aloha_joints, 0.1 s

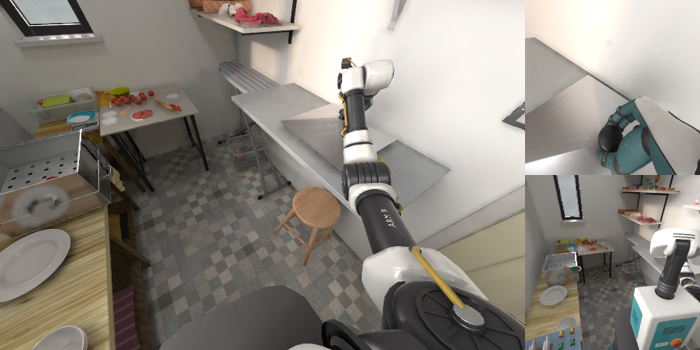R joints 65 37 61 6 -85 49, 610 -611 1008, 28 12 -95, 39 -92 0, 26, tips 14 20 124, 24 66 126, 6 57 126, -10 40 60, -21 40 54. Torso joints 261. Base. Head -22 42. Camera 123 -38 1357, 61 -28 -74, -37 -93 4
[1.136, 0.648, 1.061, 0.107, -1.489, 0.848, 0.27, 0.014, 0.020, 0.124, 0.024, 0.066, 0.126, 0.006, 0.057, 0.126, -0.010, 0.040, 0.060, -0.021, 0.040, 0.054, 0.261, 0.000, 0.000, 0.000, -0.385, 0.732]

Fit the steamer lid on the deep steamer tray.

[1.145, 0.638, 1.117, 0.095, -1.552, 0.853, 0.12, 0.016, 0.032, 0.122, 0.023, 0.058, 0.124, 0.006, 0.051, 0.123, -0.010, 0.041, 0.058, -0.021, 0.041, 0.053, 0.262, 0.000, 0.000, -0.001, -0.384, 0.732]
